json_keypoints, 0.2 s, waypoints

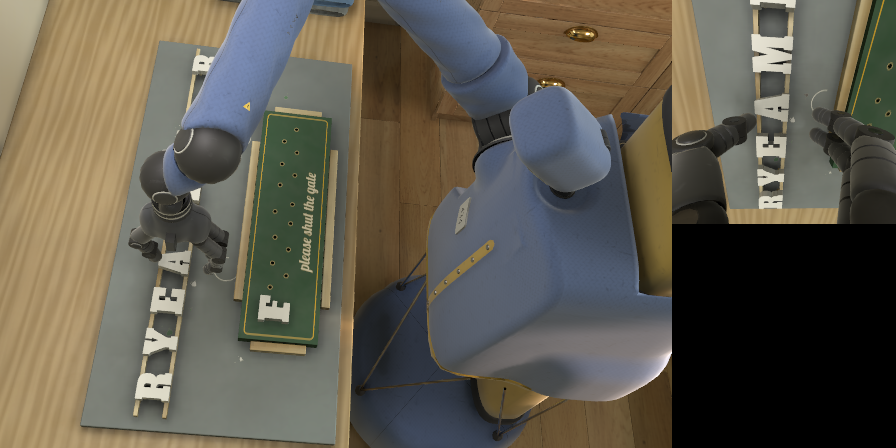R 661 87 80, -3 1 -100, -100 1 3, 73, tips 0 -48 177, 15 46 178, -15 47 178. Base. Camera 525 627 1268, -10 -47 -88, -99 -5 13
{"arm": {"points": [665.1, 85.9, 200.2, 707.3, 86.1, 78.7, 614.7, 87.2, 81.9], "thumb": [0.0, -48.5, 176.5], "index": [15.2, 46.4, 178.3], "middle": [-15.2, 46.9, 178.2]}, "base": [0.0, 0.0, 0.000]}

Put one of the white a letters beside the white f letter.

{"arm": {"points": [680.8, 77.1, 192.5, 724.0, 76.9, 71.4, 631.5, 78.1, 73.7], "thumb": [0.0, -48.2, 176.5], "index": [15.2, 46.3, 178.5], "middle": [-15.2, 46.5, 177.6]}, "base": [0.2, 0.0, 0.000]}
